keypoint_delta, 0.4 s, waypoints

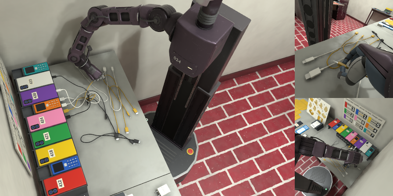R -71 1422 1005, 29 91 30, 72 0 -70, 0, tips 15 30 90, 16 46 91, 6 37 55, -8 34 50, -18 33 45. Base. Camera 1450, 11 84 53, 99 -12 0

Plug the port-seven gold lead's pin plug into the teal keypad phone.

R500458500497500503503500497t501509495i502493496m500500498r500501498l500501498 B500500500
